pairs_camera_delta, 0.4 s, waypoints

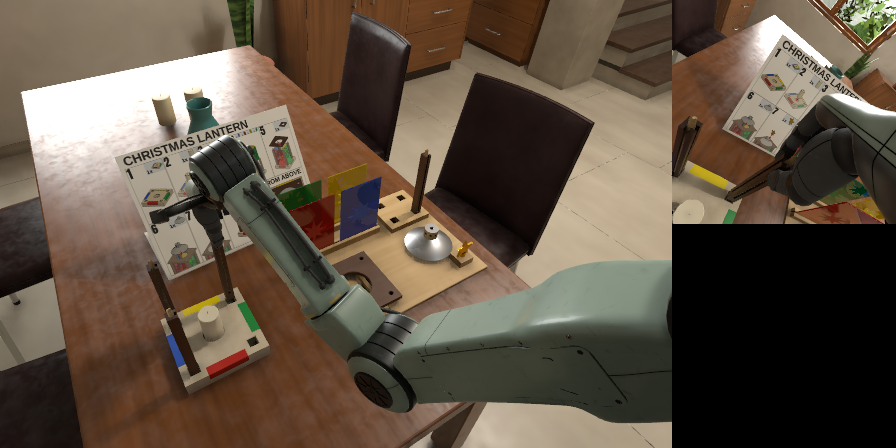R -227 18 813, -1 71 70, -46 -63 63, 3, tips 21 40 148, 23 71 150, 8 54 76, -13 52 67. Base. Camera 809, 1 -72 -69

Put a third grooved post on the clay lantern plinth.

position x=+0 y=+4 z=+4 grip=-3 thumb thumb_x=+3 thumb_y=+22 thumb_z=-8 index index_x=+3 index_y=-24 index_z=-9 middle middle_x=+0 middle_y=+0 middle_z=+1 ring ring_x=+0 ring_y=+0 ring_z=+0 | base forward=+0 left=+0 turn_left=+0.0
